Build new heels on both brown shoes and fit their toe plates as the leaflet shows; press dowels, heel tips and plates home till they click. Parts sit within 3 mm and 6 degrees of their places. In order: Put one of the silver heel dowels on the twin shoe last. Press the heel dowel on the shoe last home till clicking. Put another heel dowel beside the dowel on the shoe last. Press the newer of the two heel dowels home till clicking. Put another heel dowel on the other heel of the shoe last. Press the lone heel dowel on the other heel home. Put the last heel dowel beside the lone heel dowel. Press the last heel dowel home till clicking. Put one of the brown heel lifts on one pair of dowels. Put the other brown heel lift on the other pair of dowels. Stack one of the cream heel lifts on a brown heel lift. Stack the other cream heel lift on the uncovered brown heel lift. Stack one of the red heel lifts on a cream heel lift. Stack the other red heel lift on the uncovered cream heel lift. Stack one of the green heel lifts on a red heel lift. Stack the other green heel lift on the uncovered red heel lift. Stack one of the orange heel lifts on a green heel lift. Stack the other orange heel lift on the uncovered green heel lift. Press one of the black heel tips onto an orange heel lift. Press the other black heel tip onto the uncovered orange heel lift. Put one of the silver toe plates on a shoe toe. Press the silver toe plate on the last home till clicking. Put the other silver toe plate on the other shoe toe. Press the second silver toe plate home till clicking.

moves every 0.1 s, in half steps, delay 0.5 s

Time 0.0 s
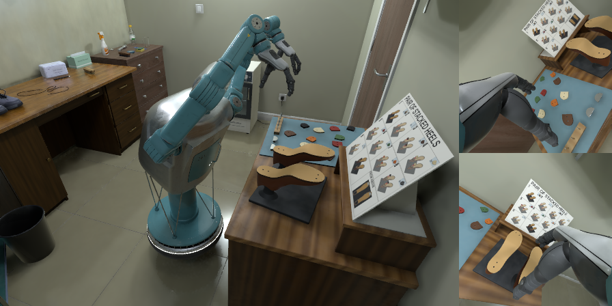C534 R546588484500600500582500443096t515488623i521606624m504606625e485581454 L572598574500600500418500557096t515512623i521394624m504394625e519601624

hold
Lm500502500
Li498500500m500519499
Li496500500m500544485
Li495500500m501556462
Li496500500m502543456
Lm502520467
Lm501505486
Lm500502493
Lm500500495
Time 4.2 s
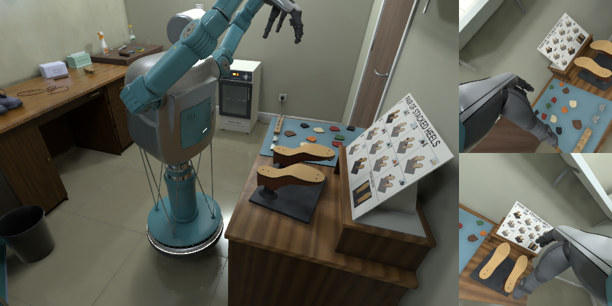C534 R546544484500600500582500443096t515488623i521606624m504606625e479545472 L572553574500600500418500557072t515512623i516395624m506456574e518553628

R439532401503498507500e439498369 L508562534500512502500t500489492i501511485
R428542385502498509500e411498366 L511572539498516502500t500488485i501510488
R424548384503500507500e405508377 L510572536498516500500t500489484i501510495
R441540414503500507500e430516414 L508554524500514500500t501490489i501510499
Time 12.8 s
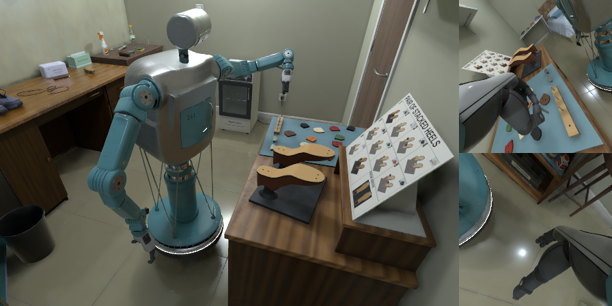C534 R403767441452586517573550454096t515488623i521606624m504606625e401645420 L583640611499599489510511599000t518463606i520447608m506456567e522615636

Li500502500
hold
B499500497
B496501489
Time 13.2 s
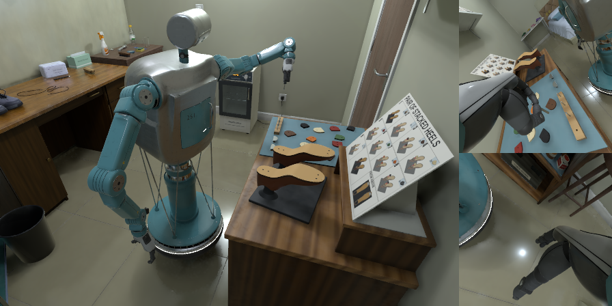C534 R403767441452586517573550454096t515488623i521606624m504606625e401645420 L583628611499599489510511599000t518463606i519447608m506456566e525609636

B493503478
B489504467
B485505456
B481507446
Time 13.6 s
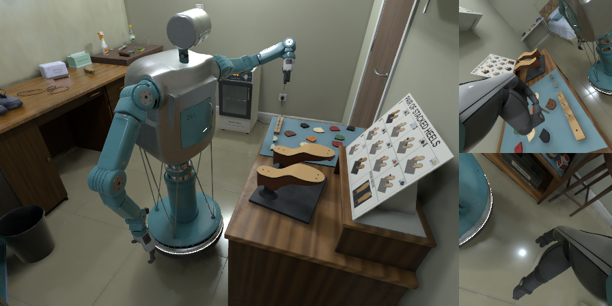C534 R403767441452586517573550454096t515488623i521606624m504606625e402645420 L583628611499599489510511599000t518463606i519447608m506456567e525609636

B479508438
B477509431
B476510426
B474510424
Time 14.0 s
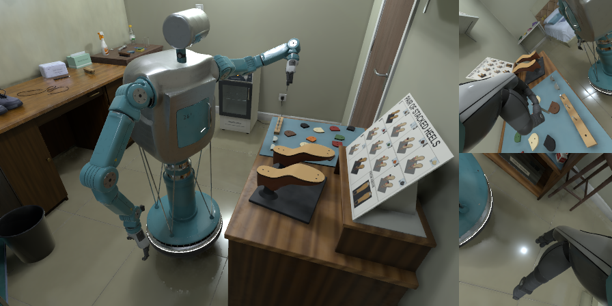C534 R394766447453586521569550449096t515488623i521606624m504606625e393645425 L586628603498599489517511598000t518463606i519447608m506456567e529609633

B474510423
B474510423
B475510425
B477509429
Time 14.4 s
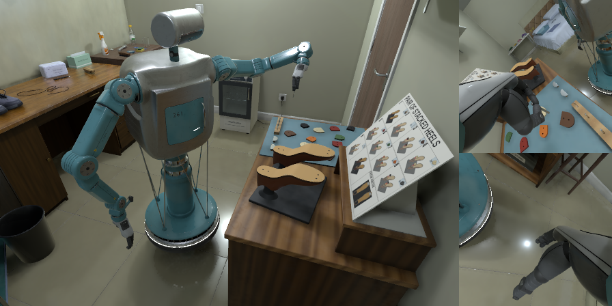C534 R372767465458586529558550436096t515488623i521606624m504606625e368645442 L591628581496599490536511593000t518463606i519447608m506456567e540609623

B479509435
B481508443
B484506452
B487504462
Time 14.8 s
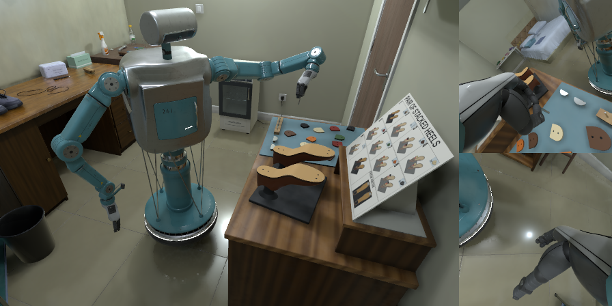C534 R352767493466586538542550424096t515488623i521606624m504606625e342645471 L591628554494599492557511582000t518463606i519447608m506456567e552609606

B491503473
B495502485
hold
hold
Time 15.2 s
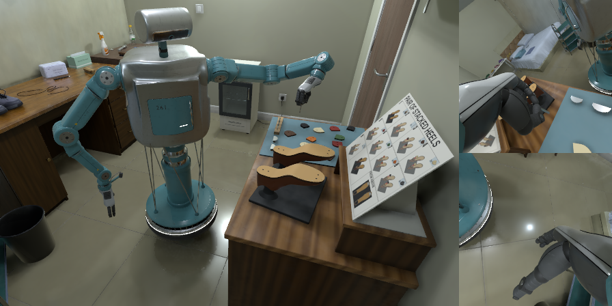C534 R340766518474586544527550418096t515488623i521606624m504606625e326645500 L587628533492599493571511570000t518463606i519447608m506456567e558609591

hold
Lt501498500i500503498m500500501
hold
hold
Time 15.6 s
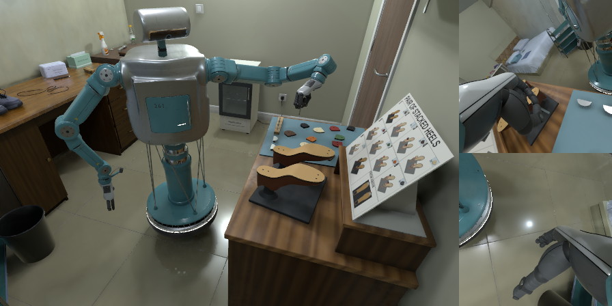C534 R337766527477586546521550416096t515488623i521606624m504606625e321645513 L584628525492599493576511564000t518463606i519447608m506456567e560609584

L488502477500498500500
L473502450500496500500
L456502421500492500500
L443504400500490500500
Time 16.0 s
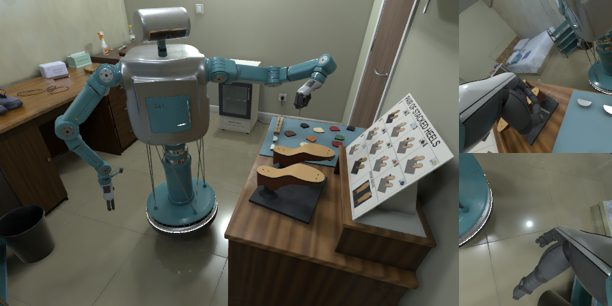C534 R337766527477586546521550416096t515488623i521606624m504606625e321645513 L584628525492599493576511565000t518463606i519447608m506456567e560609584

L437504389498488500500
L435502386498486500500
L435500386498482502500t500497499
L435500386498482502500m500500499
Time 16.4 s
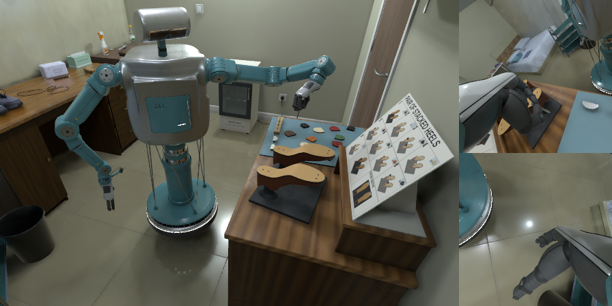C534 R337766527477586546521550416096t515488623i521606624m504606625e321645513 L580628519492599493574510566000t518463606i519448608m506456568e560609583

L435500386498482500500
L437500387498482500500
L435502386498484500500m500500499e504430425
L437508389498484500500
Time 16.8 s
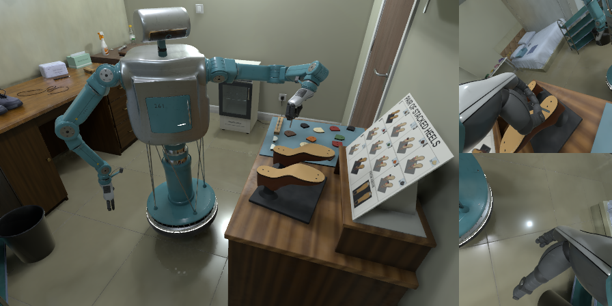C534 R337766527477586546521550416096t515488623i521606624m504606625e321645513 L567629496493600493568510573000t518463606i519448608m506456568e563604578

L437522389498486502500
L444534396496488501500
L457542423498490500500
L474538455498494500500
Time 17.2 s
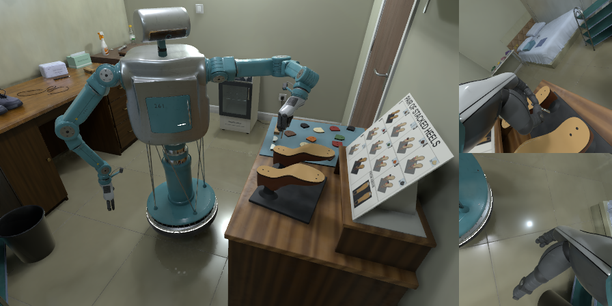C534 R337767527477586546521550416096t515488623i521606624m504606625e321645513 L554629473494600493559509581000t518463606i519448608m506456567e565590566

L489524480
L497508493
hold
Lm500500501
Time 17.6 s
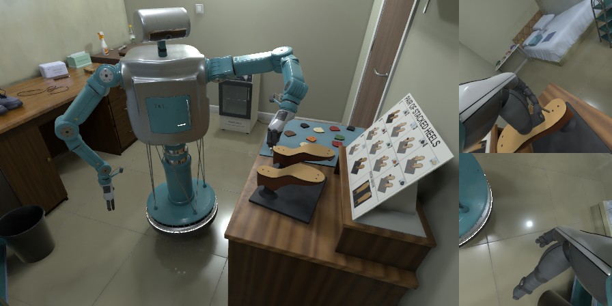C534 R337767527477586546521550416096t515488623i521606624m504606625e321645513 L542634452495600492551510585000t518463606i519448608m506456566e562579547

hold
hold
hold
L500514498498498498500
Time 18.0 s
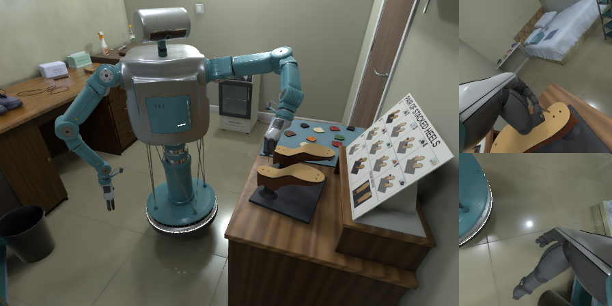C534 R337766527477586546521550416096t515488623i521606624m504606625e321645513 L540638448495599491550510586000t518463606i519448608m506456566e561578541

L502530498495498493500
L502538498496500491500
L500534498496500491500
L501524496
L501514494
L501508492
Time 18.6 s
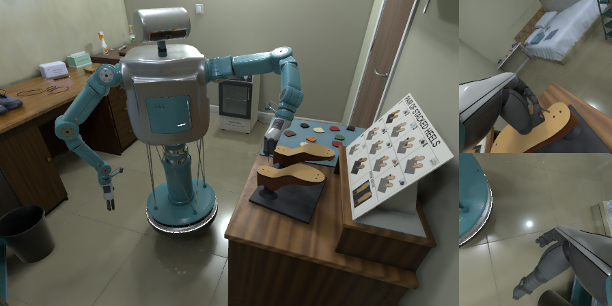C534 R337766527477586546521550416096t515488623i521606624m504606625e321645513 L540639448495599491549510586000t518463606i519447608m507456567e561578541

L499506494
L499504496
L498504500
L500504502
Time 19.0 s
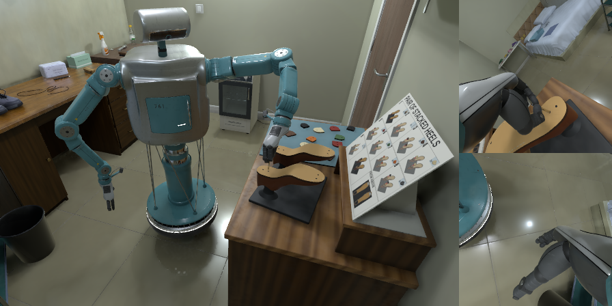C534 R337767527477586546521550416096t515488623i521606624m504606625e321645513 L540646447501599488549510586000t518463606i519447608m507456567e561579540

L500504502
hold
hold
hold
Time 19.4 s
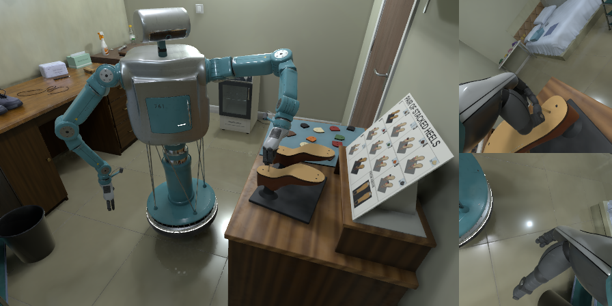C534 R337767527477586546521550416096t515488623i521606624m504606625e321645513 L540647446501599488549510586000t518463606i519447608m507456567e561579539

L500502500m500500501
L498504500t500497498
L498506500m500500499
L500508500
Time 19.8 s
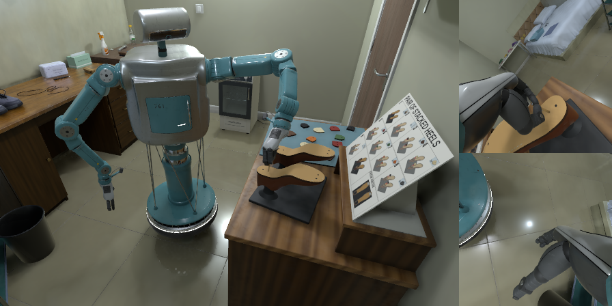C534 R337767527477586546521550416096t515488623i521606624m504606625e321645513 L540648446501599488549510586000t518463606i519447608m507456567e561580539

Lt501496499i501504498
L500504500t501497499i501503498
L500502500t500499500i500501500
L500498500t500501500i500499500m500500501
Lt500502500
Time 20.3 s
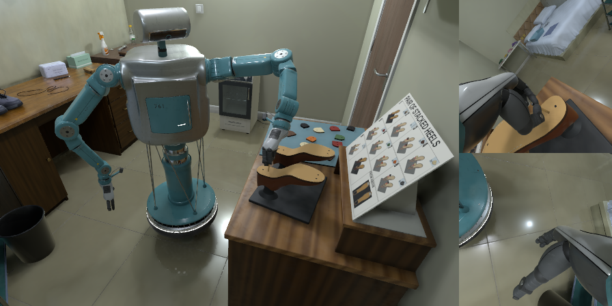C534 R337767527477586546521550416096t515488623i521606624m504606625e321645513 L540648446501599488549510586000t518463606i519447608m507456568e561580539

L500496500t500503500i500498500
L500486500t500503500i499497500
L502474500504500503500t500505500i499493500m500500501
L507470507507500505500t500503501i499493500m500501503
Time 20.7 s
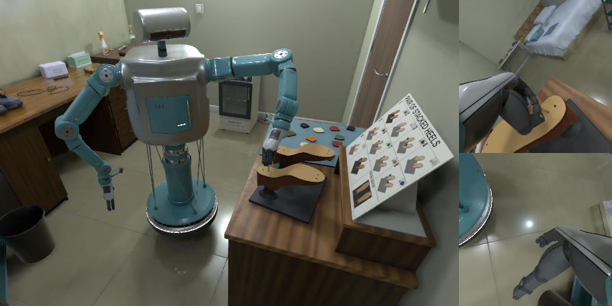C534 R337767527477586546521550416096t515488623i521606624m504606625e321645513 L540648446501599488549510586000t518463606i519447608m507456566e560580538

L510474514509500508500t500501501m500500505
L511488518m500500505
L509502516504502503500t500499500
L506516509m500500502
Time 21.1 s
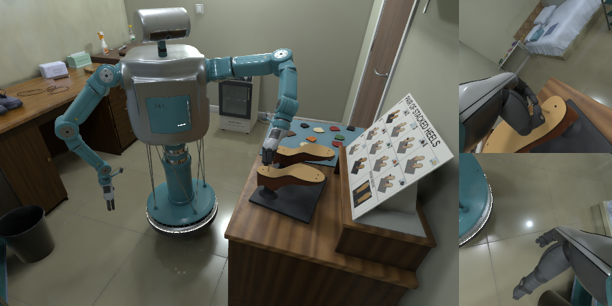C534 R337767527477586546521550416096t515488623i521606624m504606625e321645513 L540647446501599488549510586000t518466606i519445608m507456567e561579539

L504524503
L500528500
L498532500
L500536500
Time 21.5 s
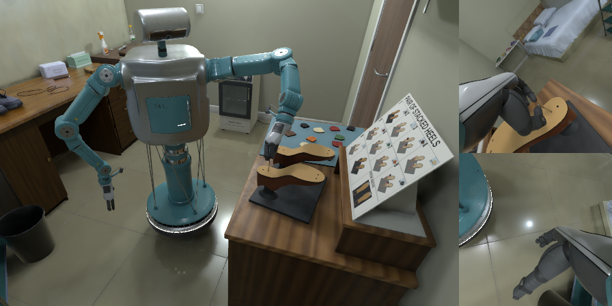C534 R337766527477586546521550416096t515488623i521606624m504606625e321645513 L541642448497600492549508587005t518468607i518438608m507457572e561579541

L500538500
L502532502i499497504
L503528505
L506516509i498495507
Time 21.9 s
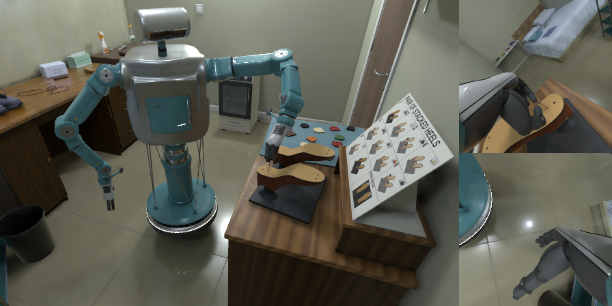C534 R337766527477586546521550416096t515488623i521606624m504606625e321645513 L542645449496600493550508586005t518467607i518439607m507457574e561580541

L508502514i498494508
L506490511i498493508
L503482507
L502484502
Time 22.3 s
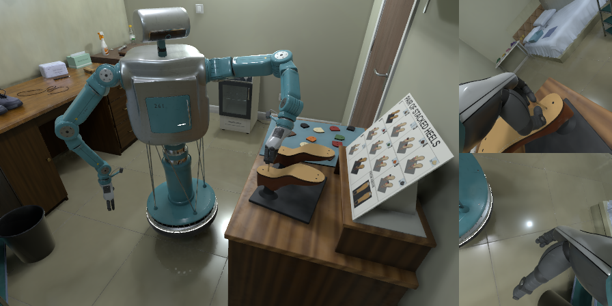C534 R337767527477586546521550416096t515488623i521606624m504606625e321645513 L541648448496600491550510586003t518467607i519442603m507457574e561581540

Li500501498
Li501503496
Li501503496
Li501502498
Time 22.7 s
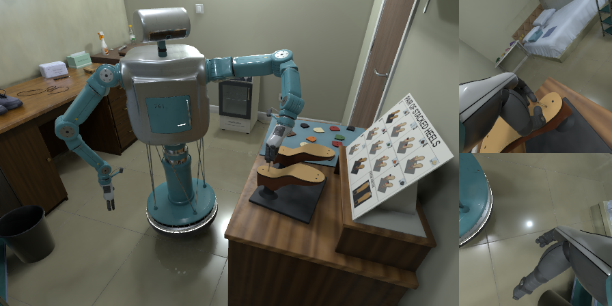C534 R337767527477586546521550416096t515488623i521606624m504606625e321645513 L542646450496600493550508586005t518467606i518438610m507457574e562581542

L498496500
L500492500i500501500
L505482519500498500500
L514472555500494500500
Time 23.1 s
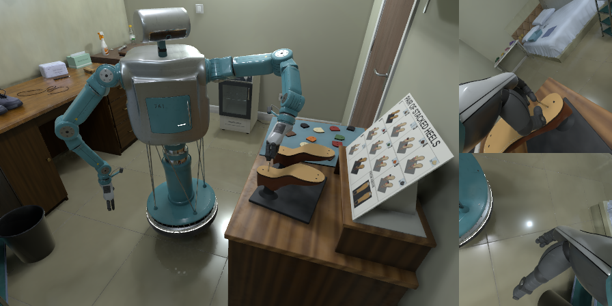C534 R337766527477586546521550416096t515488623i521606624m504606625e321645513 L543644451497600493550508586006t518467606i517436610m507457574e562580542

L521472595500492500500
L527482619500488500500
L529492629500486502500e501626640
L530498634500484502500e477648628
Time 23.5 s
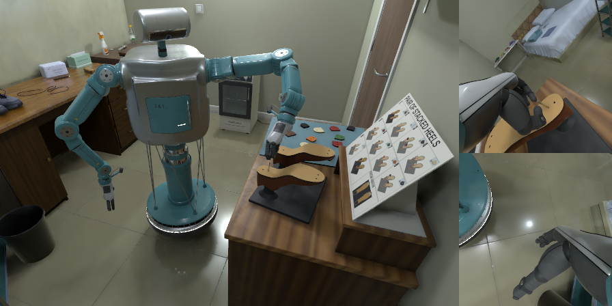C534 R337766527477586546521550416096t515488623i521606624m504606625e321645513 L543643451497600493550507586005t518467607i518438608m507457574e562580542

L532502636502482500500e455640614
L532506636502480500500e439618601
L532510634502480500500
L534516636502480498500
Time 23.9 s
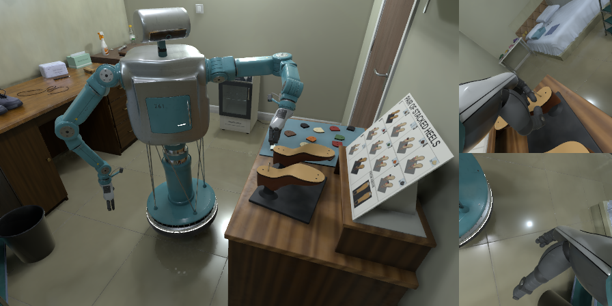C534 R337766527477586546521550416096t515488623i521606624m504606625e321645513 L548638471497600492543508590005t518467606i518439608m507457574e565587562

L532524636502480500500
L530530634502478500500
L531536632502478500500
L531538632502478500500
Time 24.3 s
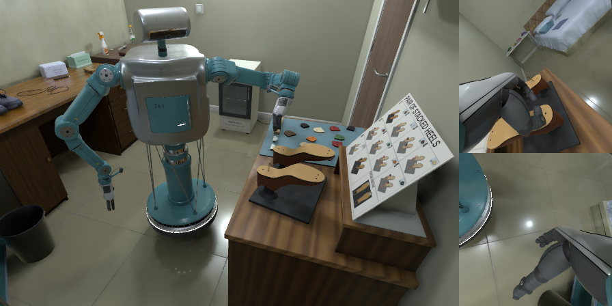C534 R337766527477586546521550416096t515488623i521606624m504606625e321645513 L554638498497599490531510594005t518467606i518439608m507457574e557616587

L531540632502478500500e411516555
L531542632502480500500
L531542632502480500500
L531540630502480500500
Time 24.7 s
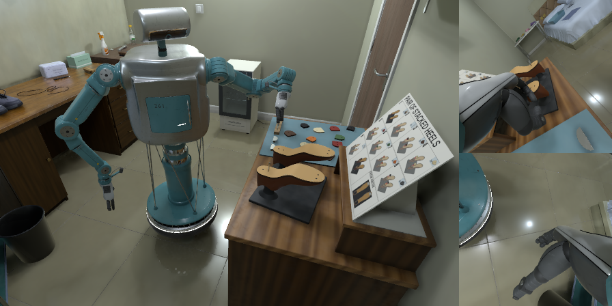C534 R337766527477586546521550416096t515488623i521606624m504606625e321645513 L561643525499599489516511598005t518467606i518439608m507457574e539632604

L531540630502480500500
L531540630502482500500
L531540630502484500500
L531540630502486498500
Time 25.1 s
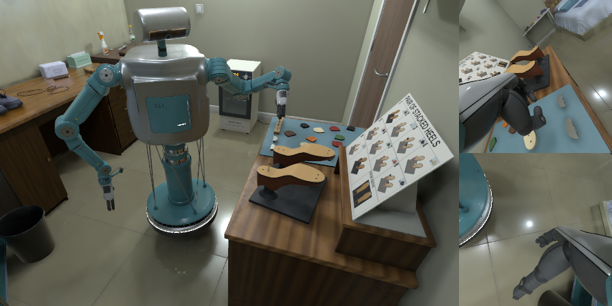C534 R337767527477586546521550416096t515488623i521606624m504606625e321645513 L567652552500599489501511599005t518467606i518439608m507457574e520637615

L526536615502490498500
L519526585502492500500
L513514549
L506504521
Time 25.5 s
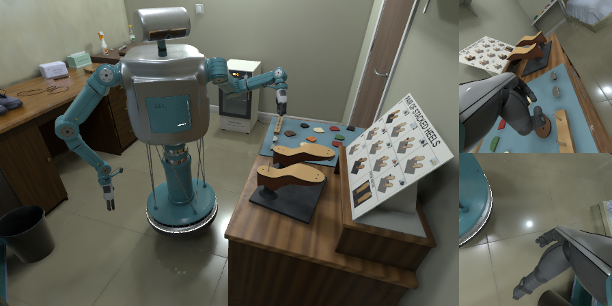C534 R337766527477586546521550416096t515488623i521606624m504606625e321645513 L574660578501599489488511599005t518467606i518439608m507457574e509637620

hold
hold
hold
hold
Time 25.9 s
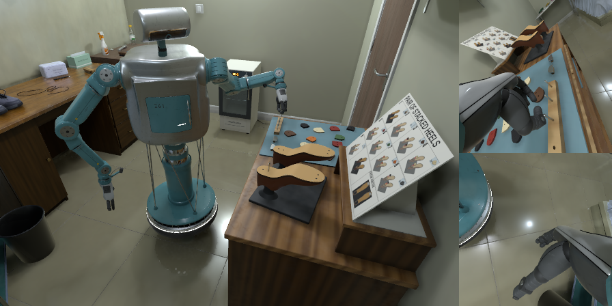C534 R337766527477586546521550416096t515488623i521606624m504606625e321645513 L579666599501599489481511597005t518467606i518439608m507457574e508634622

hold
hold
L505516495
L508532489
L506542489498500498500
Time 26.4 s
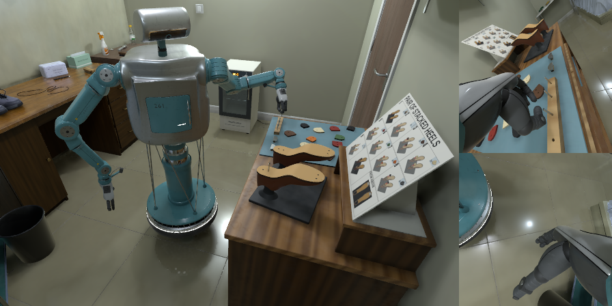C534 R337766527477586546521550416096t515488623i521606624m504606625e321645513 L579667600502599490481510598005t518467606i518439608m507457574e508633623

L501542494
L500534500500500500500
L500524502
L500512500
hold
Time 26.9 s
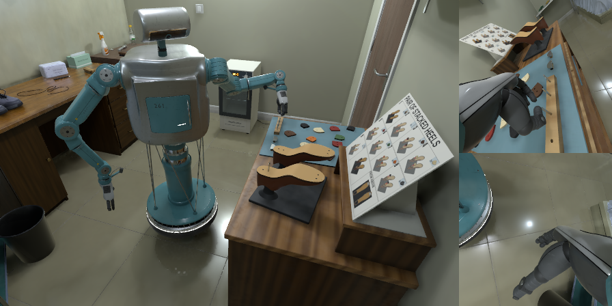C534 R337766527477586546521550416096t515488623i521606624m504606625e321645513 L580671599502599490481510598005t518467606i518439608m507457574e509635622

hold
Lt500498500i500503500
Lt500496500i501505500
Li501505500
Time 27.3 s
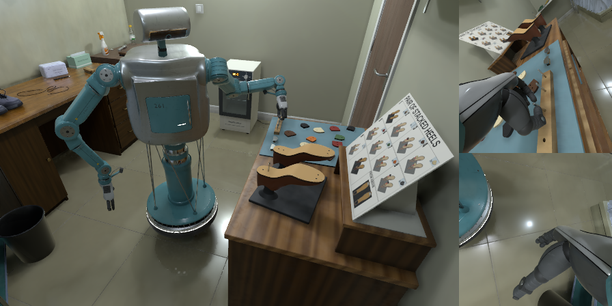C534 R337766527477586546521550416096t515488623i521606624m504606625e321645513 L580677599502599489481511598005t518467606i518439608m507457574e509637620

Lt500497500i501505500
Li500505500
Lt500503500i500505500
Lt500501499i500501499
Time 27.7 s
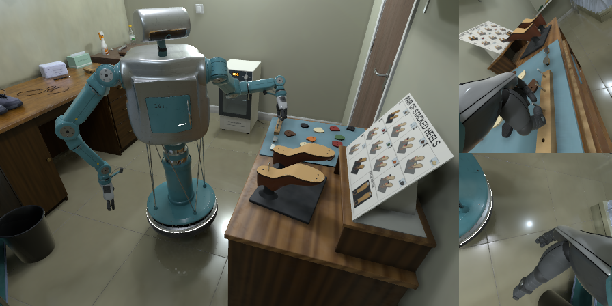C534 R337766527477586546521550416096t515488623i521606624m504606625e321645513 L580677599502599489481511598003t518467607i518440608m507457574e509638620

Lt500499498i500501498m500500497
hold
Lt500497499i500503499m500500497
Lm500500497
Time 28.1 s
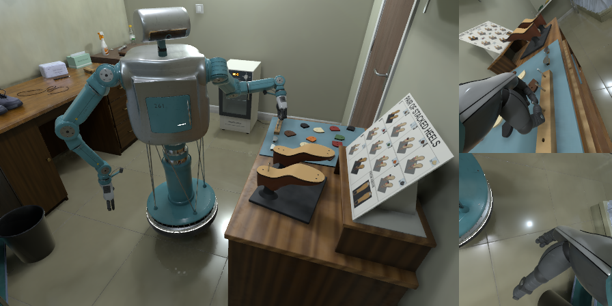C534 R337766527477586546521550416096t515488623i521606624m504606625e321645513 L580677599502599489481511598000t517464607i519446608m507457574e509638620

Lm500500497
Lm500500497
Lt501497499m500500497
L500486500
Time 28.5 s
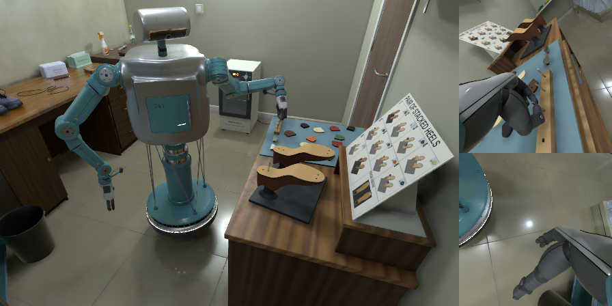C534 R337767527477586546521550416096t515488623i521606624m504606625e321645513 L580677599502599489481511598000t517464605i519447607m507456571e509638620

L500458500
L500436500
L500430500
L495438481500502500500
L484452444500506500500
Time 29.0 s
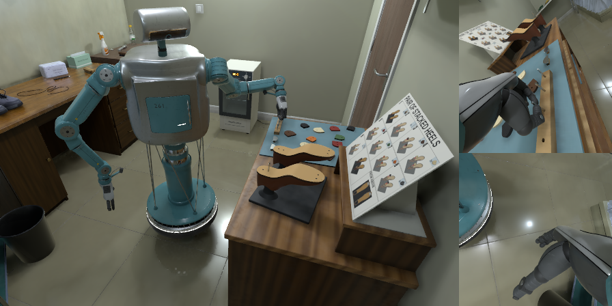C534 R337767527477586546521550416096t515488623i521606624m504606625e321645513 L580677599502599489481511598000t517464606i519448608m507456567e509638620

L474458408500508500500
L466458386498512500500
L464454377498514500500
L462454373498516502500
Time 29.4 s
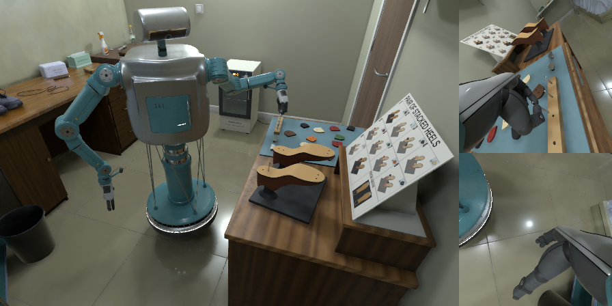C534 R337767527477586546521550416096t515488623i521606624m504606625e321645513 L580666599502599490481511598000t518464606i519448608m507456566e509634622

L462452373498518502500
L462452373498520500500
L462452373500520500500
L464454373498522502500
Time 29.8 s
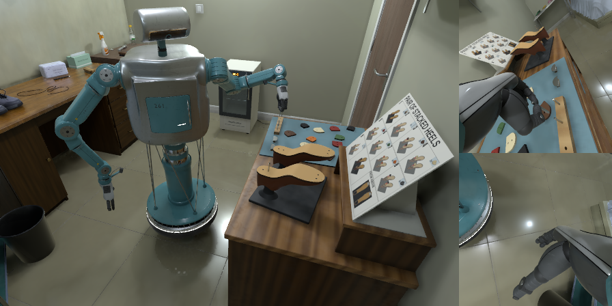C534 R337767527477586546521550416096t515488623i521606624m504606625e321645513 L575657582502599490486510599000t518464606i519448608m507456566e509634622

L464454373498522502500
L465452372498522500500
L463454371498522500500
L463460369498522500500
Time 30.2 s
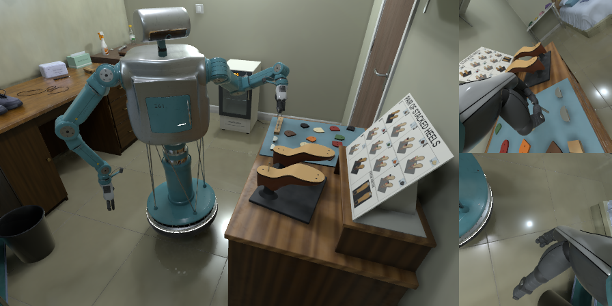C534 R337766527477586546521550416096t515488623i521606624m504606625e321645513 L567647556501599490499510599000t518464606i519448608m507456566e517634619

L463468369498522500500
L461476367498522500500i501503498
L462484365498520502500
L462492365498520502500
